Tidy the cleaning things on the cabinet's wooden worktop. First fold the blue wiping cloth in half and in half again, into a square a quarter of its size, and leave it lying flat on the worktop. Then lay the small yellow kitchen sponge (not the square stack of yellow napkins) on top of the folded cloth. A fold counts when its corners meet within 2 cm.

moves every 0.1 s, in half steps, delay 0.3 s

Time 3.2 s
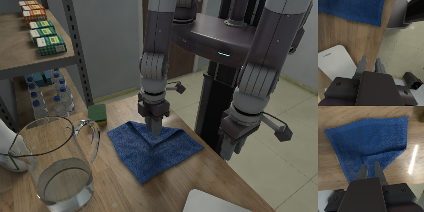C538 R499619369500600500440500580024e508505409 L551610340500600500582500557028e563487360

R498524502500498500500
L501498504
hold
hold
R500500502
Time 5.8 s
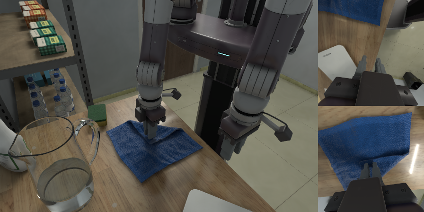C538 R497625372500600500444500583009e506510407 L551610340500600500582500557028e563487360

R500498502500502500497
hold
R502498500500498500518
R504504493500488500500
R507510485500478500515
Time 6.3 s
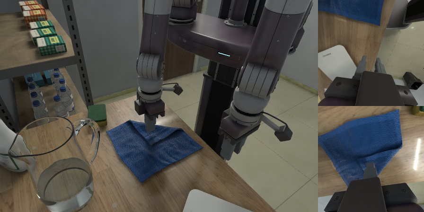C538 R497622374500600500451500587000e506506409 L551610340500600500582500557028e563487360

R507522485500480500500
R504530491500486500500
R500522498
hold
hold
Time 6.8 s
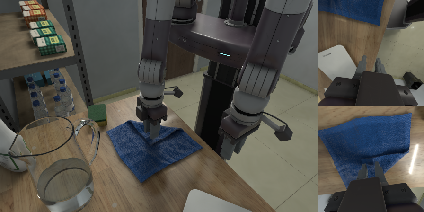C538 R498625371500600500441500581024e507509408 L551610340500600500582500557028e563487360

hold
R502500502
R502504502
R499508504
R499510504
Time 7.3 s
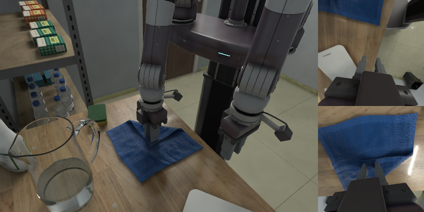C538 R498627371500600500439500579024e507511407 L551610340500600500582500557028e563487360

R499510504
R502510502
R502510502
R500496502
hold
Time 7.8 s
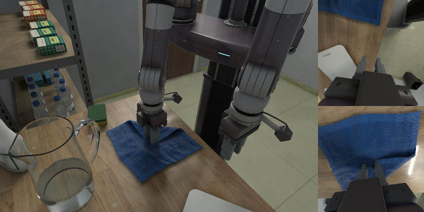C538 R498629371500600500439500580024e507513406 L551610340500600500582500557028e563487360

hold
hold
hold
hold
R499500506500498500497
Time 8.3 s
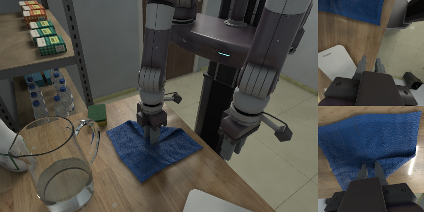C538 R498629371500600500439500580024e507513406 L551610340500600500582500557028e563487360

R498500508
R496500509500500500497
R496500509
R496500509500500500497
R494500511
R496500509500500500497
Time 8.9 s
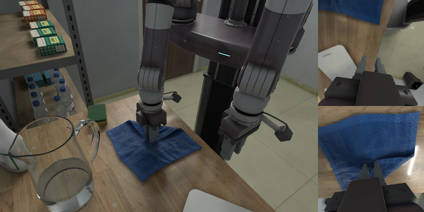C538 R498629372500600500439500579019e506513406 L551610340500600500582500557028e563487360

hold
R500500502500500500497
hold
R500500502500500500497
R499496504500502500500
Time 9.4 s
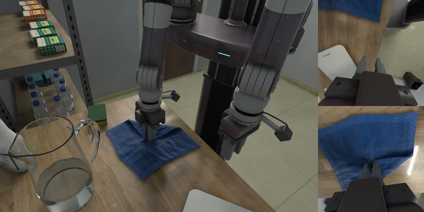C538 R497629373500600500439500579011e506513407 L551610340500600500582500557028e563487360

R500482510500512500500
R499468514500520500497
R499462514500522500500
R501466515500520500500
R500478510500512500500
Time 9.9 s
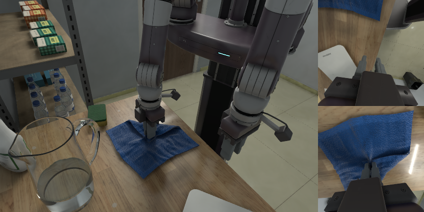C538 R497627374500600500443500582007e506511407 L551610340500600500582500557028e563487360

hold
hold
hold
hold
R502500502
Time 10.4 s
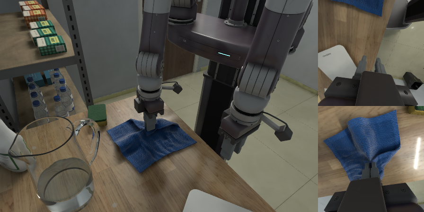C538 R497621376500600500453500588007e506505410 L551610340500600500582500557028e563487360

R503510496500494500500
R502522490500488500500
R500528488500486500500
R502526490498486500525
R501514494
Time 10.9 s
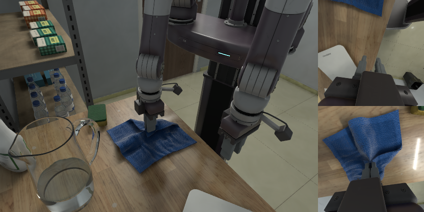C538 R497623375500600500450500587007e506506410 L551610340500600500582500557028e563487360

hold
hold
R501494504
R499476504500494500500
R493456503500486500500 L495498503
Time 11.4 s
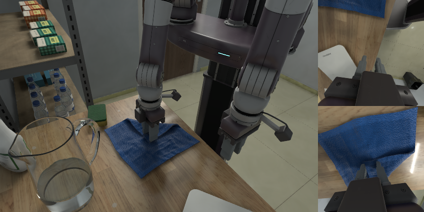C538 R497628373500600500444500583032e506511407 L551610340500600500582500557028e563487360

R481444504500472500500 L479502504
R469446510500458500500 L456506507500498500500
R457462512500442500500 L429510508
R449480512502430500497 L409510508498498500500
R442490513502424500500 L400512508498496500500
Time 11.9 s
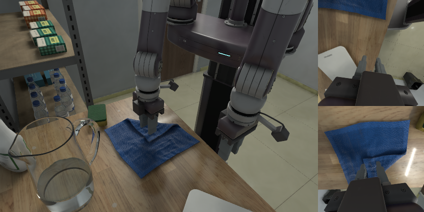C538 R495619373500600500432500573032e505505410 L548611340500600500582500557028e562488360

R440494512500424502500 L398514510
R442496513500424502500 L398514510500498502500
R445498511500422502500 L400514510500496502500
R447504512500422500500 L400514510
R451512512500426500500 L400514508500496502500
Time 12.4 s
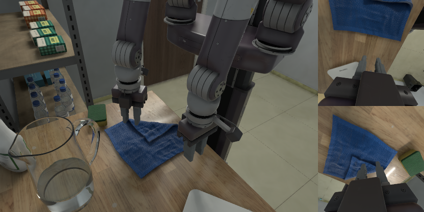C538 R480615376500600500402500519029e498502414 L524614342501600500581499559028e548495364

R457516510500434502500 L409512508
R466518507500442502500 L421510506
R474514507500454502500 L440508506500498502500
R482510507500466502500 L458506504
R491504504500482502500 L477502503
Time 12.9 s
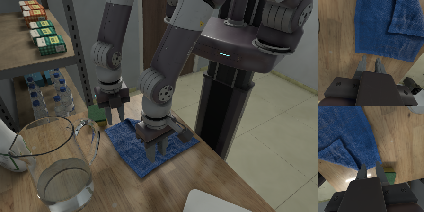C538 R467617378500600500411500455029e490506415 L499618344501600500579499561028e536506369

hold
R502498500500500500500
L504498501500500502500
L502498500
hold
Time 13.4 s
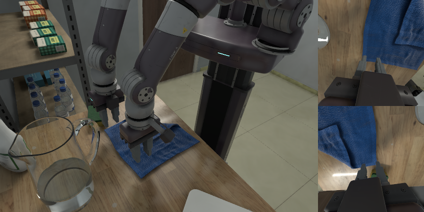C538 R464619379500600500422500438029e487508415 L491619344501600500578499562028e531512370

hold
hold
R504498501 L504498501
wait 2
L502498500
hold
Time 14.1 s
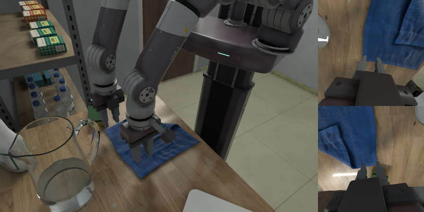C538 R464619379500600500422500438029e487508415 L491619344500600500578500562028e531511370

hold
R498512502 L500504490
R495526503 L499510477
R493536503 L499524473
R494536501 L498536479
R498528502 L500540490
R502516502 L502534498
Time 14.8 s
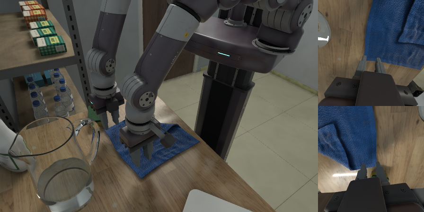C538 R463623379500600500422500438029e486511415 L491621341500600500578500562028e531514369

R504506503 L504518503
hold
hold
hold
R500500502 L500498500
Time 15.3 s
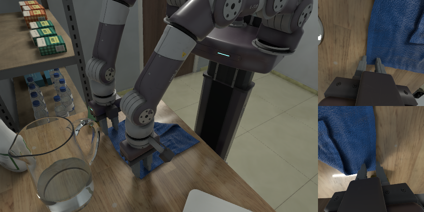C538 R462629379500600500422500438029e485516414 L491629339500600500578500562028e531522367

R500504502 L500502500
R500508502 L500508500502498500500
R502510500 L502510500
R502510500 L502510500500500500500
R502498502 L502498500500500500500
hold
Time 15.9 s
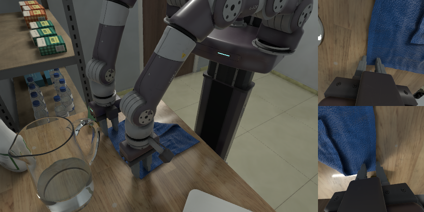C538 R462630379500600500422500438029e484517414 L490630339500600500578500562028e530523366

hold
L502498502
hold
hold
hold
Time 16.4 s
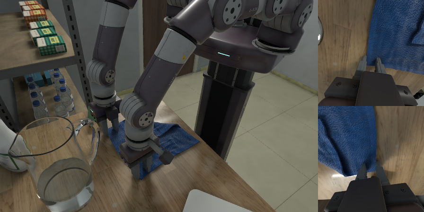C538 R462630379500600500422500438029e484517413 L490630338500600501578499563028e530524366

R502500500 L502500502498502500500
R502500498500500500497 L502502502498502502497
R502502500 L504504503
R504502503500500502497 L505504503500500500497
R505500503 L507504506
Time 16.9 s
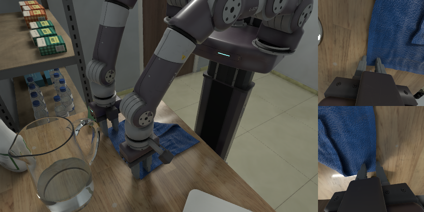C538 R462630379500600500422500438029e484517413 L490630339500600500578500562028e530524366

R507502506500500500497 L507504506500500500497
R507502506 L509502506
R507502506500500500497 L509504506500500500497
R509502508 L511504508
R511502508500500500497 L511504508500500498497
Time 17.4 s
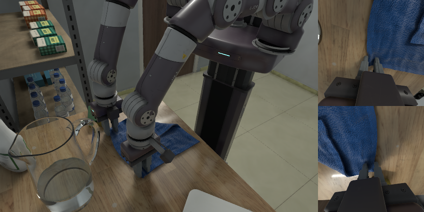C538 R463630379500600500422500438020e485517413 L491631339499600500578501562019e530523367

R511502508 L511504508
R507504506500500500497 L507504506500500500497
hold
R502502502500500498497 L504504503500500500497
hold
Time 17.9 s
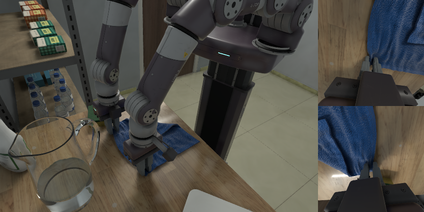C538 R464630380499600499422499438011e485516414 L493631341500600500578500562010e531522367

R502502502500500500497 L502504502500500498497
hold
L504502501
hold
hold
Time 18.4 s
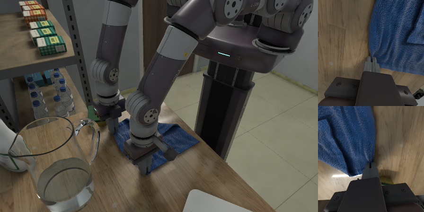C538 R464630380500600499422500438004e485516414 L493631341500600499578500562004e531521367

R504478501500500500507 L504478501500502502507
R506450499500502502500 L508450502
R510418500498502502500 L510418500497502504500
R514400501498502502500 L513402498497500504500
R513392498497502504500 L513392498497500504500
R511392496497502504500 L511390496497502504500
R506392491496502501500 L506392491497504504500
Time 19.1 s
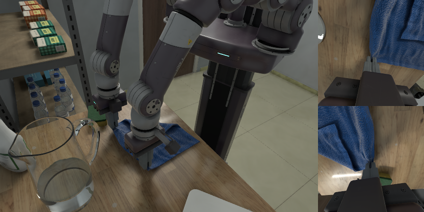C538 R465621380499600498421498439004e488508416 L494622340498600499579502561004e533512368

R500392488496502501500 L501392486497504504500
R497392483495504503500 L495392483497504504500
R497392483493504503500 L493392482495504505500
R496390481493504503500 L494394480495504505500
R499402485493504503500 L499404484495504505500
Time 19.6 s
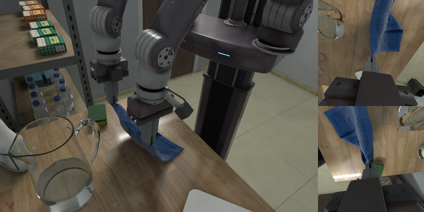C538 R467594378496600494420494440004e494488424 L496594339494600496580507560004e542492372

R520460502495504503500 L520462502497504504500
R543524521 L543522521498502502500
R562560537500502498500 L560560537
R568566545 L568566545500500498500
R572568549503500496500 L572568549503500496500
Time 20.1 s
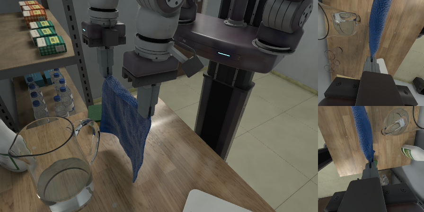C538 R468571375493599489418488444004e500477432 L496571335489599492582513556004e550480376

R570568549505500495500 L570568549505500495500
R564574546509500494500 L564574546506500491500
R559580543509500494500 L559580541506500491500
R555580540509500496500 L556578538506502491500
R550572535509500496500 L552570535506502493500
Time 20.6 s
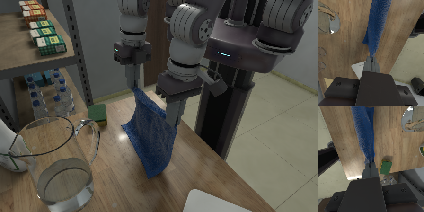C538 R485588386495599491418491444004e505479432 L512589346491599493582511556004e553479378

R543558531507500495500 L543558531506500493500
R534544525505500497500 L534544525505500495500
R519524516 L518522514
L507506506
hold
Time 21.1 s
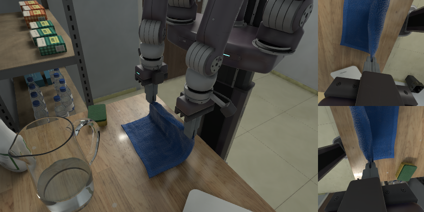C538 R498608395499600499417499444004e507488424 L526608355499600499583502556004e549487374

hold
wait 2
L500498502
hold
L500498502
hold
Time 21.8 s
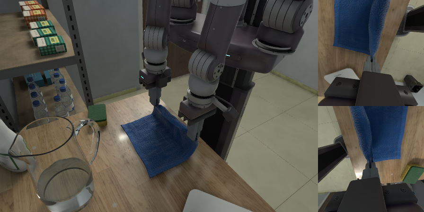C538 R500611397500600500417500444004e508490422 L528611356500600500583500556004e548489373

hold
R487498495500508498500 L480498490500506500500
R470496488500516498500 L458496477500514498500
R457502483500518500500 L439502467500518498500
R453508482500516502500 L432508464498516500500
R458514485 L437514467
R469516490 L454516474
R485512495 L476512487
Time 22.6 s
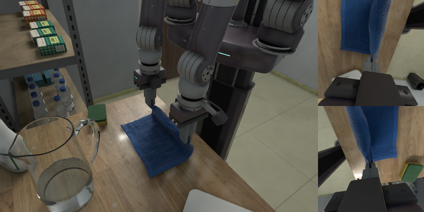C538 R495611394501600500413501451004e504491422 L520611352501600501587499549004e545492372

hold
R502498502
hold
hold
hold
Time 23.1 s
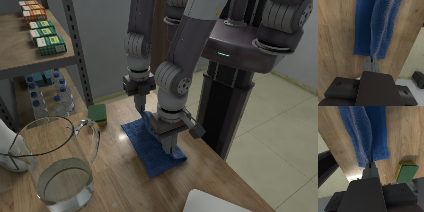C538 R488614391500600500411500454004e500495420 L510615347501600500589499546004e540499370

hold
hold
hold
R487512495 L487510493500502500500
R472528486 L472526486
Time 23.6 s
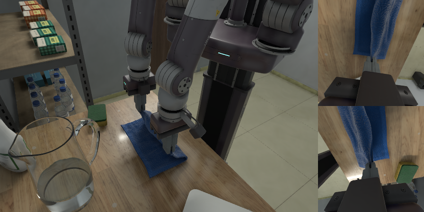C538 R488614391500600500411500454004e500495420 L510615347500600500589500546004e540499370

R461542482 L463542482
R459548481 L461548480500500502500
R466544485 L468542485
R477532491498500500524 L478532489500500502524
R490516498 L491516496
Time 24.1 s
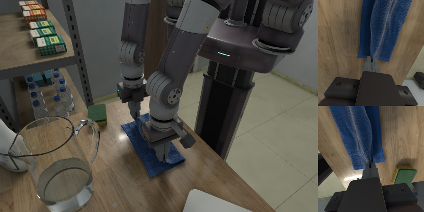C538 R482621388500600501411501454004e496501417 L504621343501600500589499545004e537506368

hold
L502498502
R500494502 L500494502
R494476499 L496476499
R484456501500502500511 L493458496500496500503
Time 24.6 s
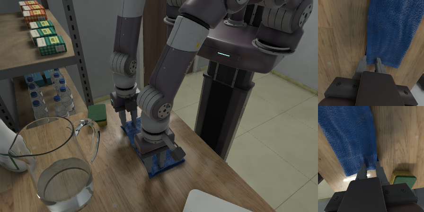C538 R478627386501600500411501454028e492508415 L500627341500600500589500545028e534515366

R468446526502504500500 L496456497500476500500
R454444554502508500511 L504466503500454498503
R446448573500512500500 L509476506502440498500
R443454580500512500509 L513482507502432498500
R444458583502512500500 L515488505504428499500
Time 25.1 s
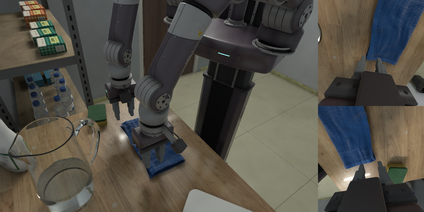C538 R473618389501600500410501456050e491502418 L499620340500600501583500555033e535510367

R442458582502512500509 L515490505504428499503
R442456582502512500500 L517492506502430498500
R445456581502512500507 L517492506502432498500
R448460577502512502500 L515496507502430498500
R451464570502510502504 L515498507504430499503
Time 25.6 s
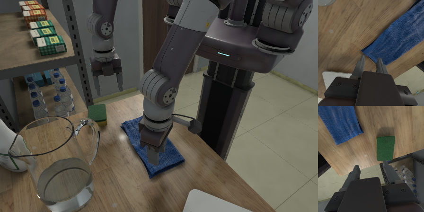C538 R457606409501600500406501466069e484491433 L502616342500600504535497594035e537506367

R462470558502508500500 L515500505504434499500
R471476543502506500500 L515500505502442498500
R485486525 L511500504502454500500
L510498502500464500500
L508498502500480500500
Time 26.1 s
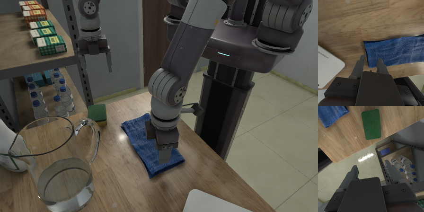C538 R445597427501600499403500475080e480484447 L505616343498600506475494597038e539504366

hold
hold
hold
hold
hold
R504498501
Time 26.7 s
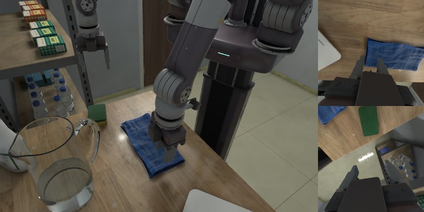C538 R443596429500600500403500475080e479484449 L507616344497600506455493589038e540503366

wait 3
L504514503500496500500
L505530507500492500500
L505544507500492500500
L505550505502494500500
L504546503
L504536503
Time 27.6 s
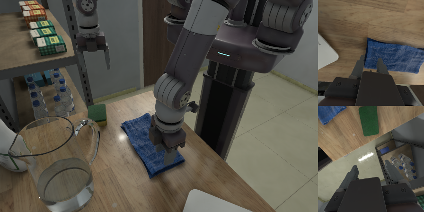C538 R444596429500600500403500475080e479484449 L507620344497600506452493587038e540505366

L504520503
hold
L502498500
hold
hold
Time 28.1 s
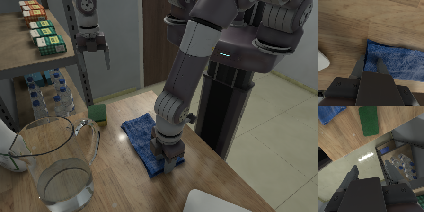C538 R444596429500600500403500475080e479484449 L507630345496600507450492586038e538513364

L502502500498500500500
L502504500
L502504500
L502504500500500500496
L500504502
L499504506500500500496
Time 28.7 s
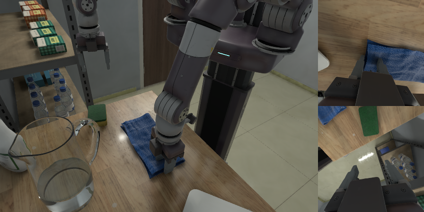C538 R444596429500600500403500475080e479484449 L507630345497600506450493586038e537514364

L498504508
L500504508498500500496
L500504508
L500504510500498500496
L498504510
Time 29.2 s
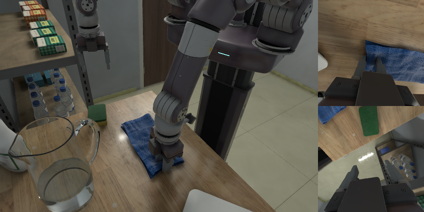C538 R444596429500600500403500475080e479484449 L506630346497600506450493586027e537514364

L498504508500500500496
L498504508
L500504508500500500496
L501504506
L503504505500500498496
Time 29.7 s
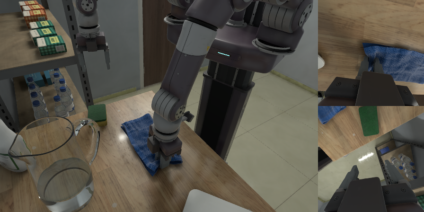C538 R444596429500600500403500475080e479484449 L505630347496600505450493586018e536514366

L504504503
L504506503500500500497
hold
L504504501500500500497
hold
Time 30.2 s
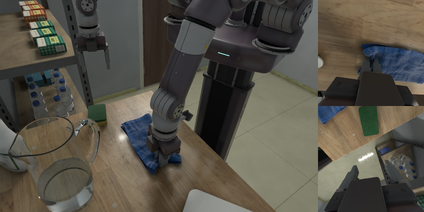C538 R444596429500600500403500475080e479484449 L505630348497600506450494586009e536514366

hold
L498486512496500497500
L491468523493500494500
L480450537487500493500
L474440548484500491500
L470444555482500490500
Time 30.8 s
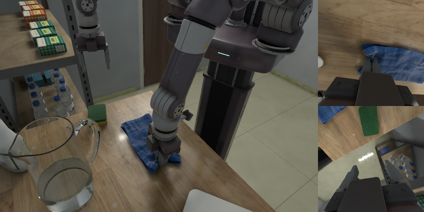C538 R444596429500600500403500475080e479484449 L505629349497600505450494586007e535513367

L470454555482500488500
L474464550486498491500
L480474539489498494500
L489486522
R504498499 L498494508498500498500
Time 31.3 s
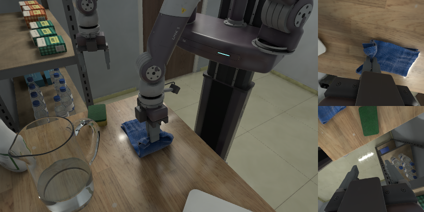C538 R444596429500600500403500475080e479484449 L498616361505599491450511586007e531502382

hold
hold
L495504515492502498500
L485508534483502494500
L476516550476504489500
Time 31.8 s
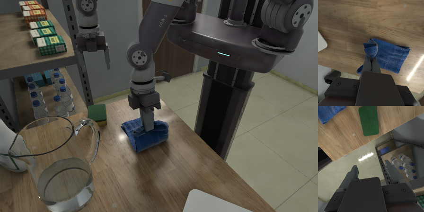C538 R444596429500600500403500475080e479484449 L495613366509599485450517585007e529501388

L474524558472504486500
L475534552474504489500
L481540543479502492500
L487538532485500493500
L491528523489500496500
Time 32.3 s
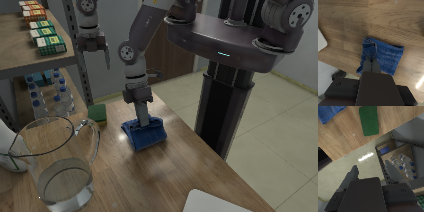C538 R444596429500600500403500475080e479484449 L490617375516594470453534582007e523508400

L496514511
L501502504498502500524
hold
hold
hold
